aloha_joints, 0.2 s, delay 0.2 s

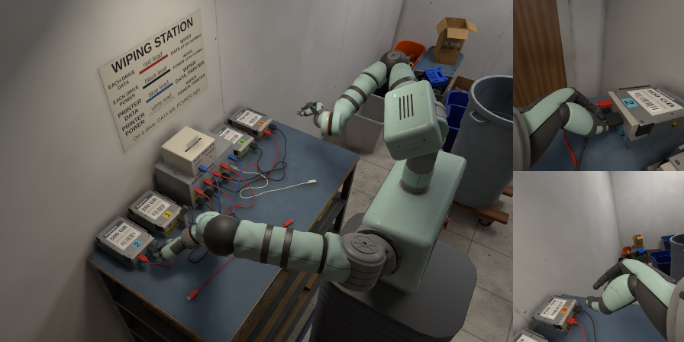R joints 97 76 -99 136 86 -136 -114, 481 -309 231, 86 -3 -51, -4 -100 0, 7, tips 13 25 104, 13 54 105, 5 36 62. L joints 95 45 -127 85 -159 82 -6, 623 331 44, 74 4 -67, 6 -100 -1, 0, tips 10 -32 105, 13 -50 106, 5 -37 62. Torso joints 288. Base. Camera -27 766 1132, 38 -59 -71, -84 -54 0
[1.655, 0.787, -2.209, 1.476, -2.775, 1.430, -0.100, 0.00, 0.010, -0.032, 0.105, 0.013, -0.050, 0.106, 0.005, -0.037, 0.062, 1.694, 1.320, -1.721, 2.374, 1.507, -2.372, -1.993, 0.09, 0.013, 0.025, 0.104, 0.013, 0.054, 0.105, 0.005, 0.036, 0.062, 0.288, 0.000, 0.000, 0.000]

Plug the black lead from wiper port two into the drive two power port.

[1.666, 0.818, -2.221, 1.537, -2.819, 1.421, -0.071, 0.00, 0.014, -0.045, 0.100, 0.016, -0.036, 0.101, 0.005, -0.037, 0.059, 1.698, 1.325, -1.723, 2.384, 1.513, -2.379, -1.984, 0.09, 0.012, 0.025, 0.104, 0.013, 0.054, 0.105, 0.005, 0.036, 0.063, 0.288, 0.000, 0.000, 0.000]
